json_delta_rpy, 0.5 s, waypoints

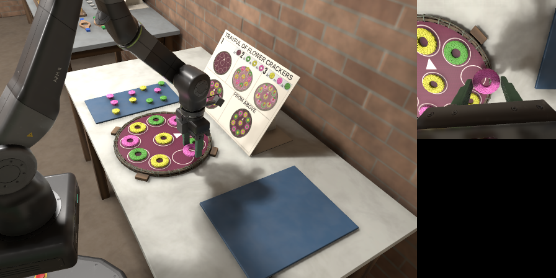R 513 138 77, 0 -1 -100, 35 -94 1, 57. Base. Camera 331 -606 739, 23 74 -63, 96 -26 4

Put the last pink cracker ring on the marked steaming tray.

{"arm": {"position": {"x": -23.3, "y": 30.9, "z": -27.4}, "rotation": {"roll": 0.3, "pitch": 0.2, "yaw": 0.0}, "grip": 0.50}, "base": {"forward": 0.0, "left": 0.1, "turn_left": 0.0}}
